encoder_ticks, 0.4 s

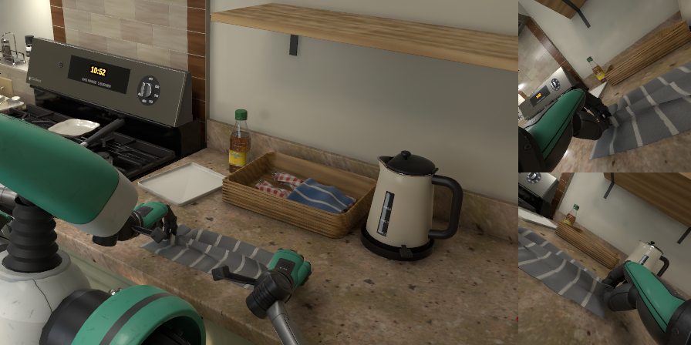R joints 39 62 -39 133 -163 50 -118, 534 -140 944, 50 23 -84, 83 15 54, 0, tips 15 49 121, 21 57 126, 4 56 125, -13 51 122, -28 53 109. L joints 99 62 -101 135 13 -80 98, 530 173 943, 51 4 -86, -84 -18 -51, 0, tips 14 -47 121, 22 -58 125, 4 -55 123, -13 -53 122, -27 -55 110. Torso joints 201. Base. Camera -314 -604 1638, 77 48 -42, 55 -84 4
2495,2758,1606,3567,191,2622,703,0,15,49,121,21,57,126,4,56,125,-13,51,122,-28,53,109,3174,2756,901,3589,2192,1138,3165,0,14,-47,121,22,-58,125,4,-55,123,-13,-53,122,-27,-55,110,201,0,0,2048

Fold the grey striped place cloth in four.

2290,2577,1821,3581,189,2647,483,0,19,69,110,20,39,119,5,49,121,-13,52,122,-28,53,109,3162,2728,893,3599,2155,1056,3200,0,17,-57,117,21,-48,121,4,-54,123,-13,-53,122,-27,-55,110,201,0,0,2048
